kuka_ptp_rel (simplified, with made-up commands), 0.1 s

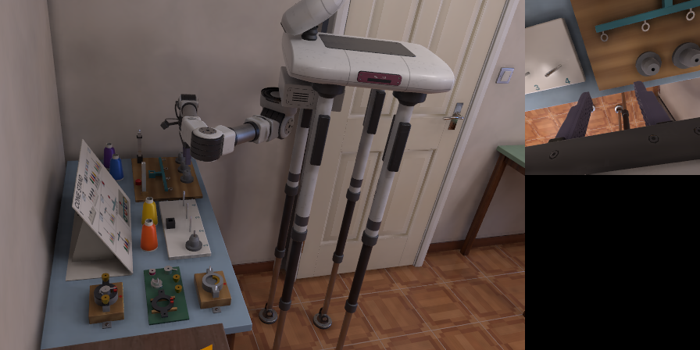R joints -56 94 89 137 87 88 84, 558 -70 159, -1 1 -100, 25 -97 -1, 56. Torso joints 671. Base. Camera 409 1511 998, -8 -87 -49, -99 3 11

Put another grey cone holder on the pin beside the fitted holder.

PTP_REL {A1 4.07, A2 -0.33, A3 1.12, A4 -1.34, A5 0.95, A6 -0.54, A7 -2.70}
